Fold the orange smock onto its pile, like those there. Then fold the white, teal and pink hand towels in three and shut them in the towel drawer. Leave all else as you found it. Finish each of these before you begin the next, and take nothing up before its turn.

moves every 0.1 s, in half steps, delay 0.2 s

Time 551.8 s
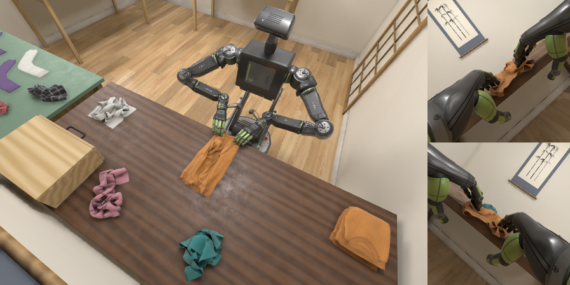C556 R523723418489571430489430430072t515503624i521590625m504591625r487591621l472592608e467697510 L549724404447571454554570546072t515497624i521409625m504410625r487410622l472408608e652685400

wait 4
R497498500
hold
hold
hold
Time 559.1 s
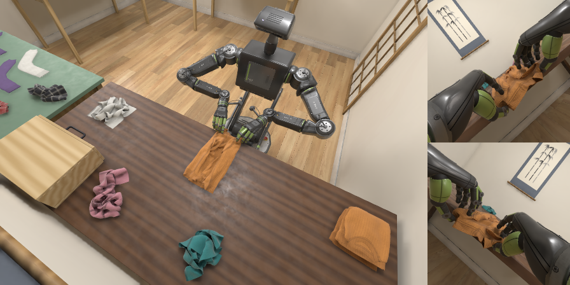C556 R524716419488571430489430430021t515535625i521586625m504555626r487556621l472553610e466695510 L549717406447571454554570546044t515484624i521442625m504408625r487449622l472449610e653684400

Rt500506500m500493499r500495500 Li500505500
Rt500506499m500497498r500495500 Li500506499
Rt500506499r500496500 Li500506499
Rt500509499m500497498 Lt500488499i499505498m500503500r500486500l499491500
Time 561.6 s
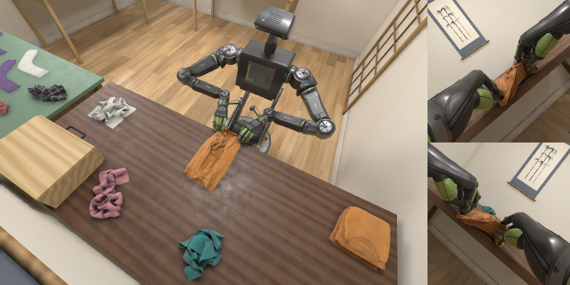C556 R524716419488571430489429430000t521563619i520577625m504545624r487557621l473559609e466695510 L549717406446571454554571546000t508440613i521459622m504432623r487449621l472446609e653684400

Rt499524482
hold
hold
hold
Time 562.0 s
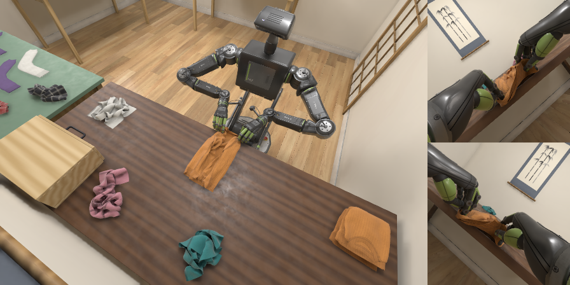C556 R524716419488571430489429430000t521563618i521577625m504544624r487557621l473559609e466695510 L549717406446571454554571546000t508439613i521459622m504432623r487449621l472447609e653684400

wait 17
R497486498503500500500 L500486497501500498500e499482494
R493472495506498499500 L499472494505500496500
R492462494507498497500 L499466492506502495500
R493460493507498497500e489464492 L497464493505504493500
R491462491507498497500m500497498e489462492 L497462490505502493500
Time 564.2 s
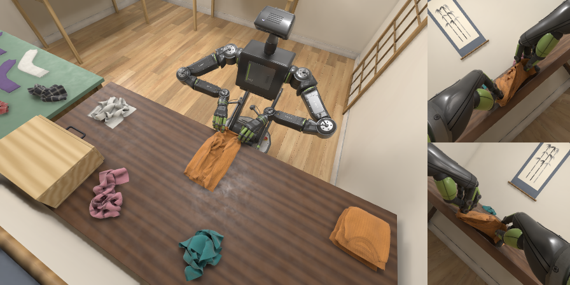C556 R523713418490573432489431428000t521564618i522577625m505539621r487557621l473559609e465691510 L549714405448573456555568548000t508439613i520460622m504432623r487449621l472447609e653679399

R490462490508498499500e490464493 L495464489505502493500
R489464487508498499500e491462491 L494464488505504493500
R489462487508498499500 L492464487505504493500
R489464487508498499500t498523483 L493464485506502492500
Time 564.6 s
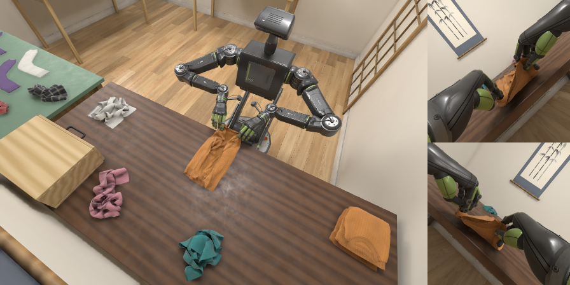C556 R522706417492576436490435424000t522564618i522578625m505540621r487557621l473559609e463686508 L548707403450576459559564549000t508439613i520460622m504432623r487449621l472447609e654673398

R489464485508498499500 L493466485506502492500
R487466481510498500500 L491466481505504493500
R487466481507496500500 L491466479505504493500e500460503
R486466478507498500500 L489468477506504492500e499458502
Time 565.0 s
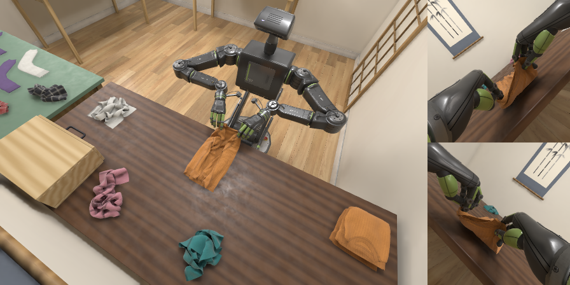C556 R519698413494581442491442419000t523564618i522578625m505540622r487557621l473559609e462676506 L546700399454581465564558550000t508439613i520460622m504432623r487449621l472447609e654664398

R485466477508498499500 L486468478504504491500e497464500
R485466477508498499500 L487466476503502492500e494468501
R486470478508498499500 L489468477505502493500e496470502
R490478486 L494478488e499480502
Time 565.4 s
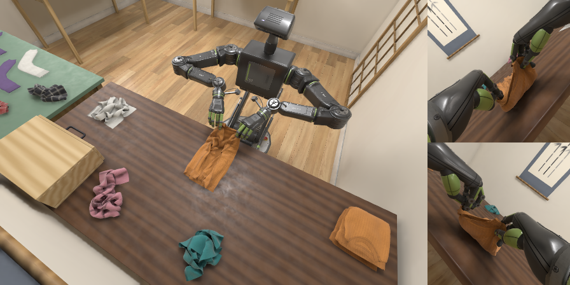C556 R517693409495584447492446416000t523564618i522578625m505540622r487557621l473559609e462671504 L544694395457585469568553550000t508439613i520460622m504432623r487449621l472447609e654658398

R495490497502500501500 Le499490502
hold
R499498502
hold
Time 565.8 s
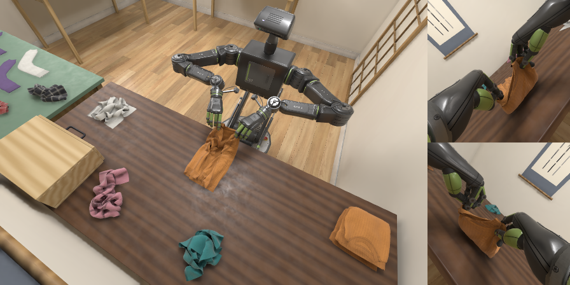C556 R515689406496587450493450414000t523564618i522578625m505540622r487557621l473559609e462667503 L542690392459587471570550551000t508439613i520460622m504432623r487449621l472447609e653653398

hold
hold
hold
hold
hold
hold
hold
hold
hold
hold
hold
hold
hold
hold
Li498515491
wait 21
R496492495503498500500 L494488491502504497500
R492486487507496500500 L487478481503506492500
R490484483508496499500 L482472477504506491500
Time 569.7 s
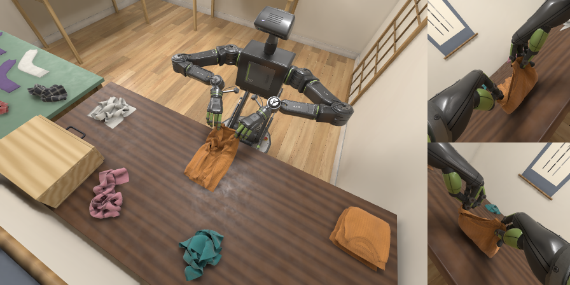C556 R515689406496587450493450414000t523564618i522578625m505540622r487557621l473559609e462667503 L542690392459587471570550551000t508439613i520459622m504432623r487449621l472447609e653653398

R490484486508496499500 L484472481505506493500
R493488493 L490480490502504497500
hold
Rt498520486i498480496m500496498
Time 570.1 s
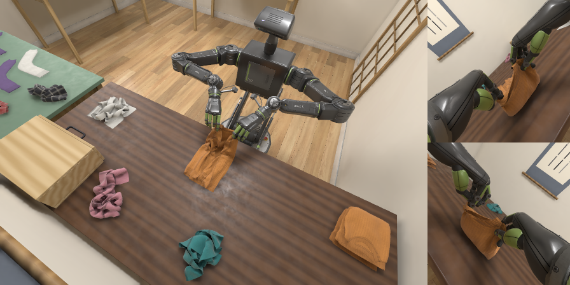C556 R513686402498590456496456410000t523564618i522578625m505540622r487557621l473559609e462663502 L538685387463590476575544549000t508439613i520460622m504432623r487449621l472447609e651647399

Rt496514491i498485497m500498499 Li498515491
R502498501t495506496i498489498m500500501
Rt495503499i499491499m500501501
hold
L502498501
hold
